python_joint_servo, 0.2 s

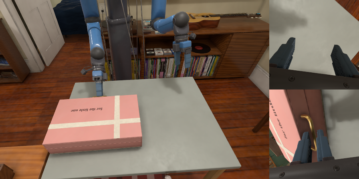R joints 9 -31 113 -11 -38 -74, 380 -291 80, 67 -23 -71, -67 24 -70, 16. L joints -9 -6 124 -3 -98 -82, 452 171 192, 34 0 -94, 94 1 34, 75. Torso joints 767. Base. Camera 1011 -337 662, -68 27 -68, 39 92 -2
right.servo_j([0.162, -0.543, 1.967, -0.191, -0.659, -1.288])
right.gripper.move(0.016)
left.servo_j([-0.154, -0.102, 2.157, -0.057, -1.707, -1.428])
left.gripper.move(0.075)
torso.move(0.767)
base.move(0.000, 0.000, 0.000)

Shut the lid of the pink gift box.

right.servo_j([0.163, -0.560, 2.006, -0.178, -0.696, -1.293])
right.gripper.move(0.019)
left.servo_j([-0.154, -0.101, 2.156, -0.057, -1.709, -1.428])
left.gripper.move(0.079)
